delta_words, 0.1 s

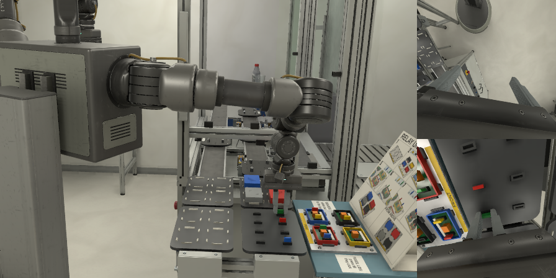R 233 559 1248, 0 100 0, -100 0 5, 20. L -433 161 1590, 0 100 0, -84 0 54, 110. Base. Camera 598, 1 26 97, 100 -2 0

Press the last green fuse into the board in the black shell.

R right 0 close 20 L right 0 B500500500
